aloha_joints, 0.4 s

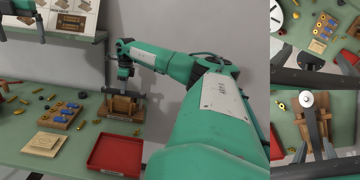R joints 89 40 -90 71 -91 89 -42, 722 -320 152, 0 -1 -100, 95 -30 0, 40. L joints 114 13 -100 64 113 -96 51, 683 47 374, 0 0 -100, 0 -100 0, 110. Torso joints 598. Camera 119 -240 503, 84 -19 -50, -17 -98 10
[1.998, 0.223, -1.753, 1.123, 1.978, -1.678, 0.885, 1.00, 1.548, 0.695, -1.569, 1.235, -1.591, 1.554, -0.724, 0.36, 0.598]

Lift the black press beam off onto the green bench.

[1.998, 0.224, -1.753, 1.124, 1.978, -1.678, 0.886, 1.00, 1.521, 0.691, -1.574, 1.230, -1.604, 1.524, -0.726, 0.36, 0.598]
